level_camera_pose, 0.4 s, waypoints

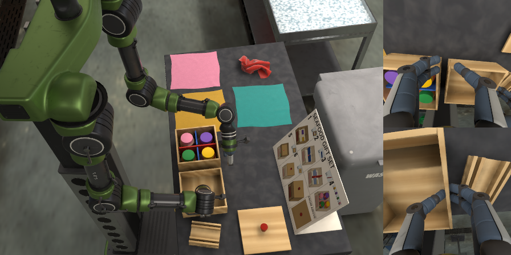R -48 1507 654, 0 100 0, 8 0 -100, 3, tips 0 -9 146, 12 11 147, -12 11 146. L 60 1439 853, 0 100 0, 9 0 -100, 26, tips 0 22 145, 12 -21 147, -12 -21 147. Base. Camera 1566, -5 81 58, 100 7 0
R488877414500600500508500400003t500500500i500500500m500500500 L515860463500600500509500400026t500500500i500500500m500500500 B500500500

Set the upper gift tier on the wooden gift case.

R489877414500600500508500400000t500525484i500479489m500477489 B500499500
